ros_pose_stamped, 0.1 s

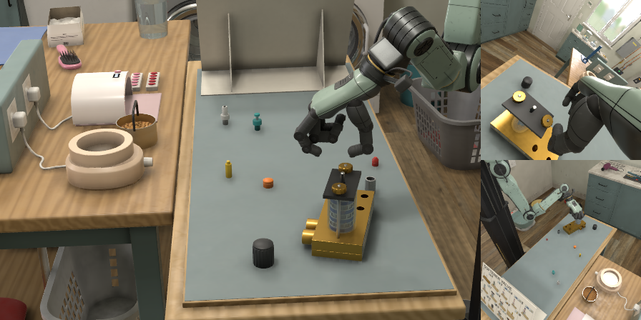R 509 233 161, 0 0 -100, 90 -43 0, 28, tips 22 23 129, 22 89 131, 8 53 90, -13 48 79. Base. Camera 1059 1447 808, -26 -86 -44, -95 31 -3
pose: {position: {x: 0.5094, y: 0.2334, z: 0.1615}, orientation: {x: -0.845, y: -0.535, z: 0.002, w: 0.001}}
gripper: {position: 0.0282}
thumb: {thumb_x: 0.0218, thumb_y: 0.0235, thumb_z: 0.1291}
index: {index_x: 0.0219, index_y: 0.0891, index_z: 0.1307}
middle: {middle_x: 0.0080, middle_y: 0.0525, middle_z: 0.0895}
ring: {ring_x: -0.0133, ring_y: 0.0481, ring_z: 0.0793}
base: {forward: 0.0000, left: 0.0000, turn_left: 0.000}

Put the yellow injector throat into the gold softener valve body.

pose: {position: {x: 0.5276, y: 0.1869, z: 0.1543}, orientation: {x: -0.845, y: -0.534, z: 0.002, w: 0.001}}
gripper: {position: 0.0287}
thumb: {thumb_x: 0.0219, thumb_y: 0.0228, thumb_z: 0.1291}
index: {index_x: 0.0218, index_y: 0.0896, index_z: 0.1306}
middle: {middle_x: 0.0080, middle_y: 0.0525, middle_z: 0.0897}
ring: {ring_x: -0.0133, ring_y: 0.0481, ring_z: 0.0792}
